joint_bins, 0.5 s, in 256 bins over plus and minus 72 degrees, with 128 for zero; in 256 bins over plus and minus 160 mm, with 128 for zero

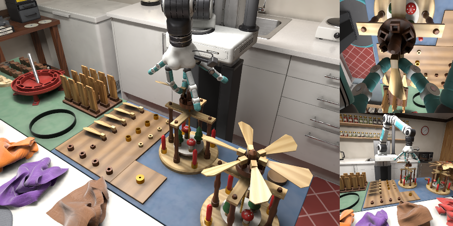R joints -25 21 101 1 64 79, 536 219 1097, -12 -2 -99, 57 -82 -5, 155, tips 0 -124 123, 112 -36 129, 5 9 147, -72 99 125, -14 -5 150. Torso joints 753. Base. Camera 1142 616 1509, -66 -49 -57, -58 81 -2

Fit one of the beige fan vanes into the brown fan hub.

128 130 126 129 130 128 227 128 128 128 128 128 128 128 128 128 128 128 128 128 128 128 128 128 128 128
